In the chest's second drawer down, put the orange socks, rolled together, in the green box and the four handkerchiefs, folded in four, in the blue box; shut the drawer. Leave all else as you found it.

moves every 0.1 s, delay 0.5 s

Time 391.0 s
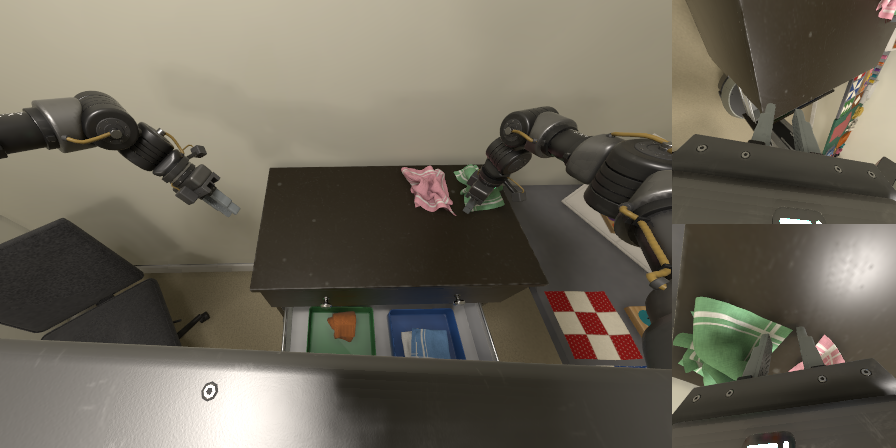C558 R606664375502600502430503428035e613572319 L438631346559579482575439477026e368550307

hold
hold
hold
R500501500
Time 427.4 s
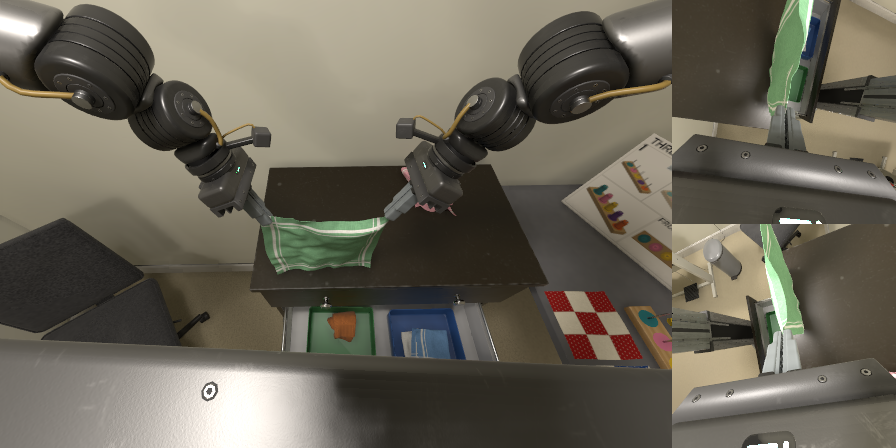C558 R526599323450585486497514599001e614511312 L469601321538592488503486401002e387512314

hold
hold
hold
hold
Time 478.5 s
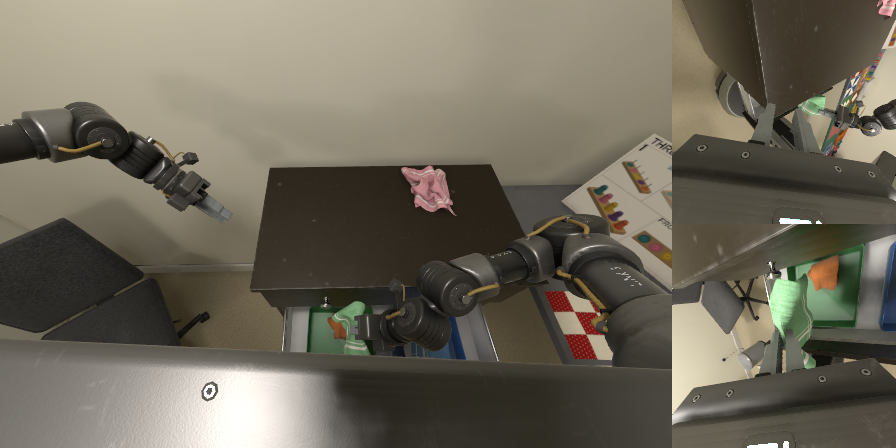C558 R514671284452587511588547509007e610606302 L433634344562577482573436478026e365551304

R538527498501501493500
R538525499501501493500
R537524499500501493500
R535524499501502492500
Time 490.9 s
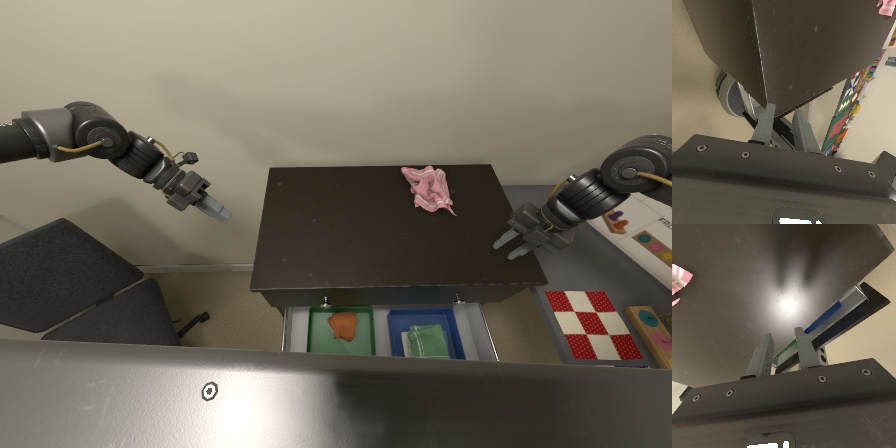C558 R605646334478597495574514434030e647560290 L433634344562577482573436478026e365551304

R492511529501505494500
R494517524502504495500
R495523519502503496500
R497524514502502497500
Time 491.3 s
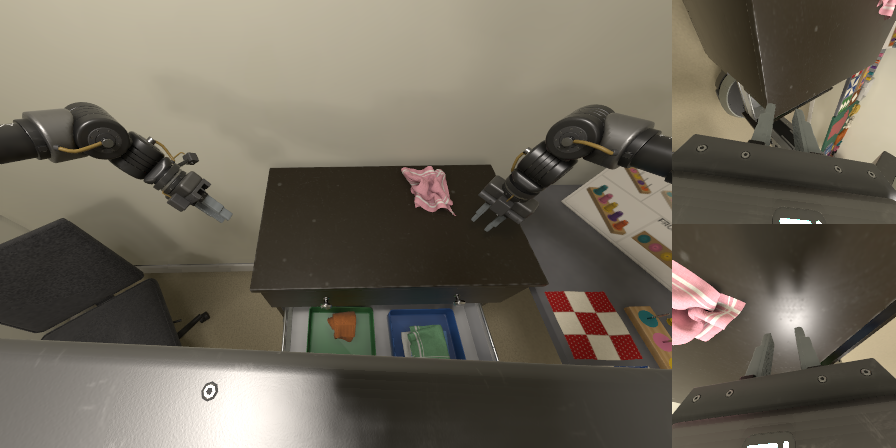C558 R597648356489599499567507426030e633558307 L433634344562577482573436478026e365551304

R499516508501501498500
hold
R500500500
hold
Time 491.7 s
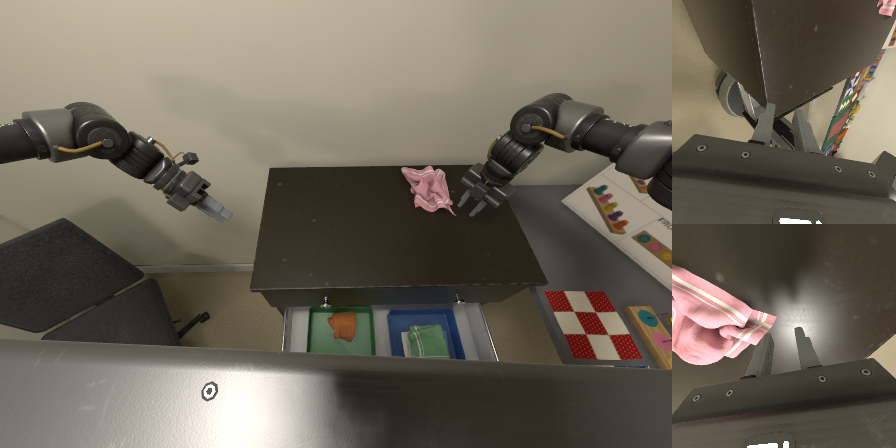C558 R595652366495600501563504423030e622562315 L433634344562577482573436478026e365551304

hold
hold
R500502502
R501504503
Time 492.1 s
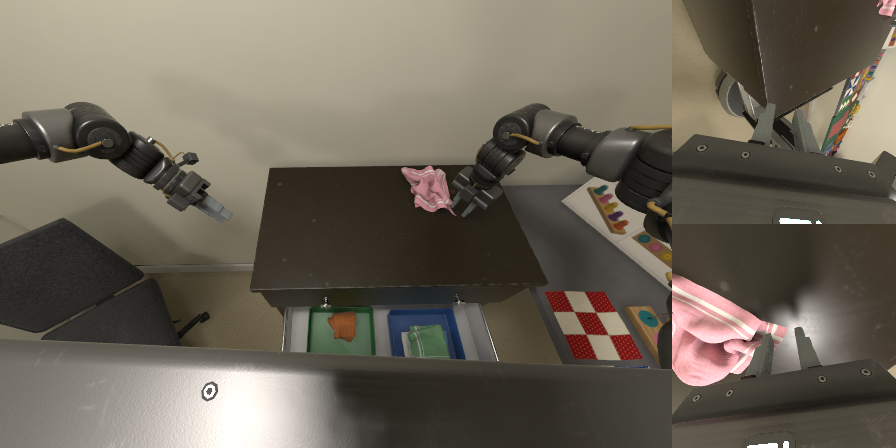C558 R594658369497600502562504422030e619564317 L433634344562577482573436478026e365551304

R501506503500500499500
R501507503
R501508503
R500508502
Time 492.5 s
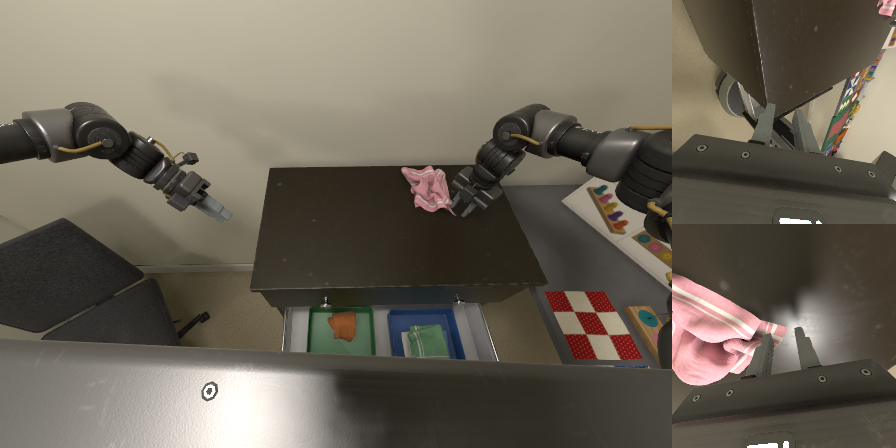C558 R594658369497600503562504422030e619564317 L433634344562577482573436478026e365551304

R499507500
R498506498
R498505498
R498504498
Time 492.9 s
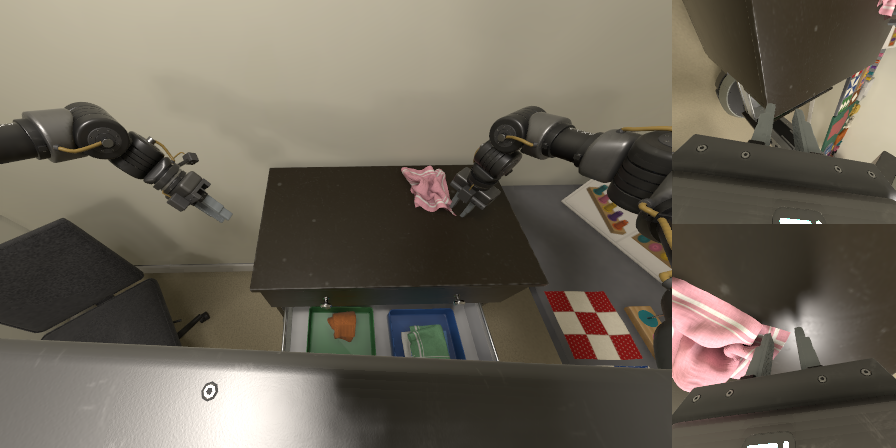C558 R594661371498600503562503422030e617566318 L433634344562577482573436478026e365551304

hold
hold
R500500500
hold
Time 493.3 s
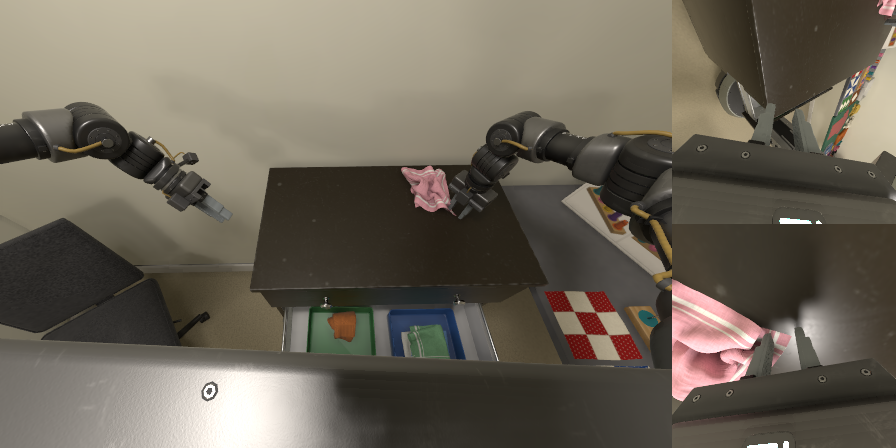C558 R594663370498600502562503422030e616568318 L433634344562577482573436478026e365551304

hold
R500501500
R500502500
R500503500
R500503500
R500503499
R500502499
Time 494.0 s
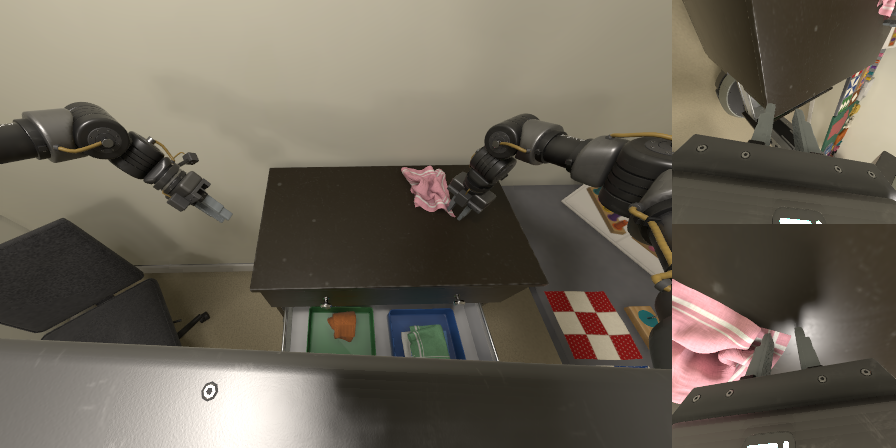C558 R593664370498600503562503422030e616568318 L433634344562577482573436478026e365551304

hold
R500501500
R500501500500500500470
hold
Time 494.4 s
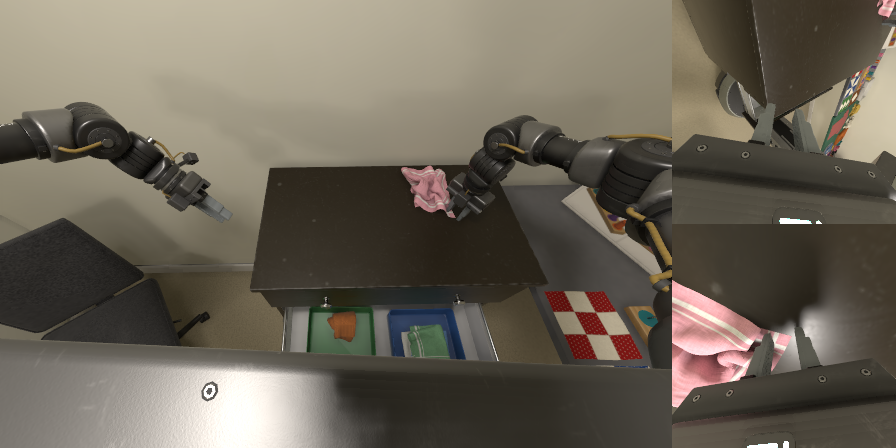C558 R593666370498600503562503422030e616569318 L433634344562577482573436478026e365551304

hold
hold
hold
hold
hold
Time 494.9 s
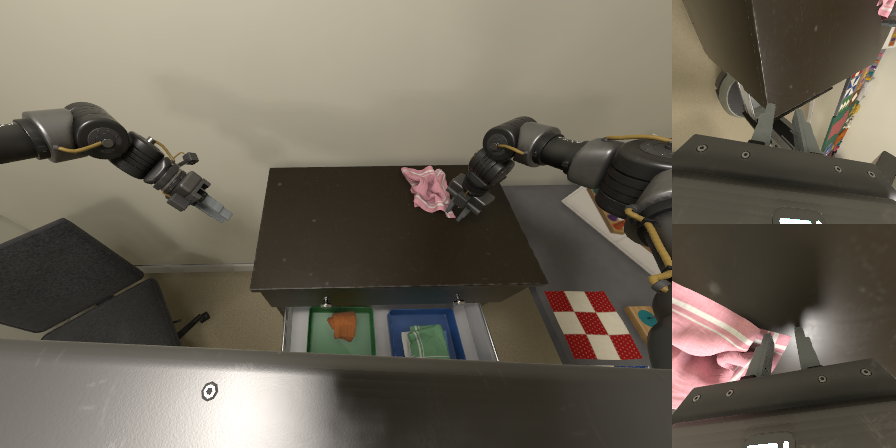C558 R593666370498600503562503422008e616569318 L433634344562577482573436478026e365551304

hold
R500496501499500499500
R499492502
R498487504498501498500
R497484503497501497500
R495480504496500497500
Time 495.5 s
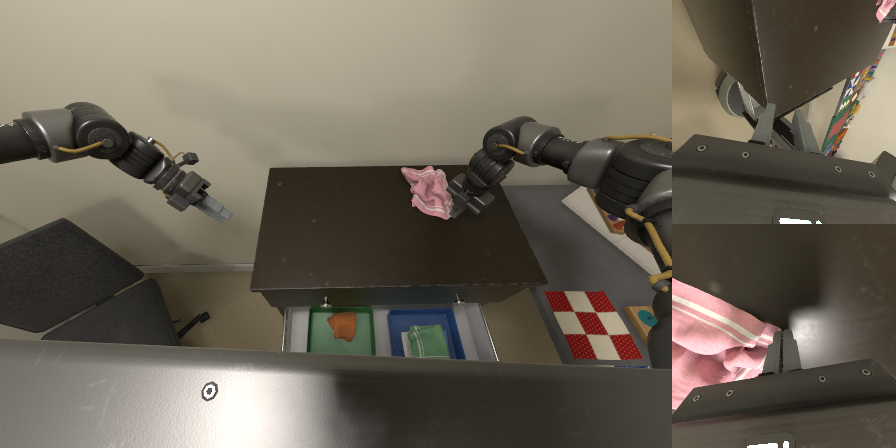C558 R593666370498600503562503422002e616569318 L433634344562577482573436478026e365551304

R495480504495500497500e482484512
R496479504495500497500e481480513
R496479504496500496500e481479513
R496480504496500497500e481480511
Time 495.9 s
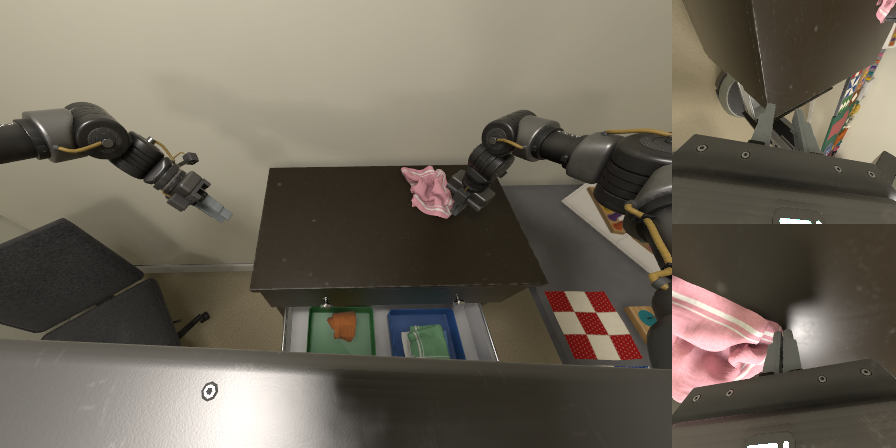C558 R592661371501600500561500421002e613566320 L433634344562577482573436478026e365551304

R496482504496500497500e479482511
R497484504497500498500e483484509
R497488503498500498500
R499493501
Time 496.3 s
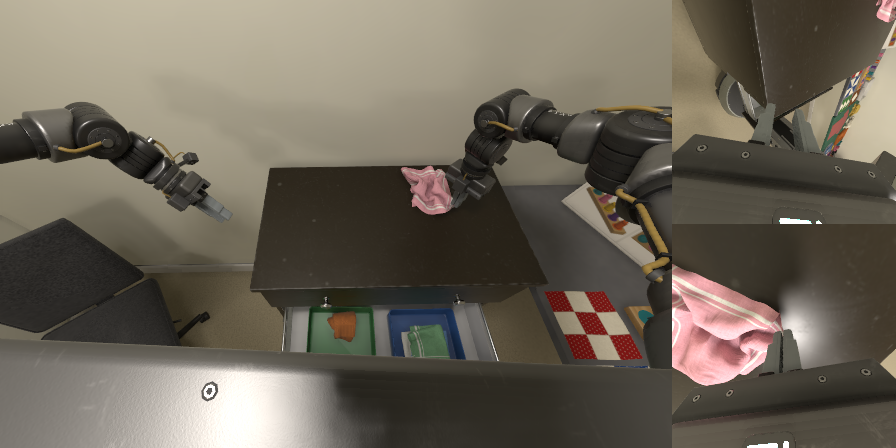C558 R591652373506600494561491421002e606559325 L433634344562577482573436478026e365551304

R500497500499500499500
hold
hold
hold
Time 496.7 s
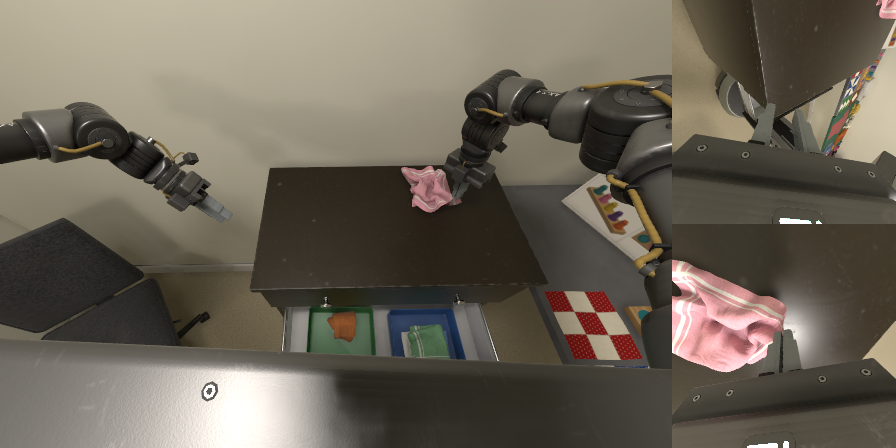C558 R589647374508599490561487422002e600553328 L433634344562577482573436478026e365551304

R497491500e499490501 L503499500499502499500
R494482499499499499500e496482503 L506498499498504497500
R491471499498499499500e493475503 L509496498498506495500
R489467498498499499500e490471502 L510496498497507493500
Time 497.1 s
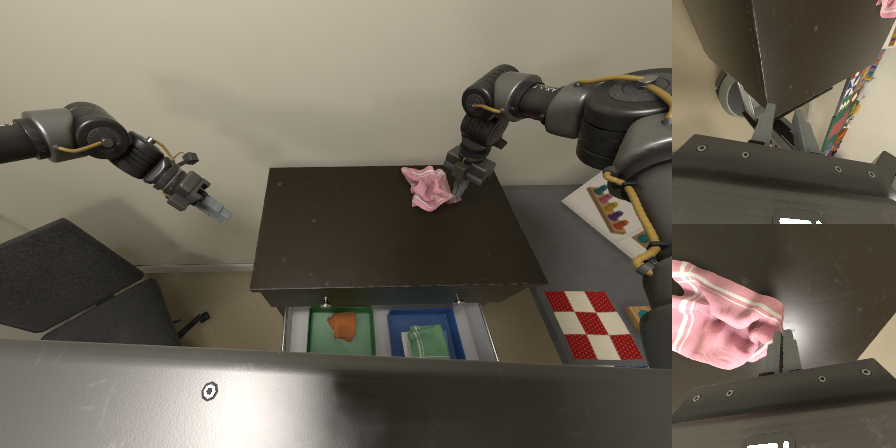C558 R589646374509599489561486422002e599553328 L433634344562577482573436478026e365551304

R487461499498499499500e487467502 L512495498496508492500
R486460499497498498500e484466501 L513495498496509492500
R487461498497498498500e483471501 L514495497496509491500
R487463499e483470500 L514495498496509491500
R489468498498499499500e485472498 L513497498499508491500
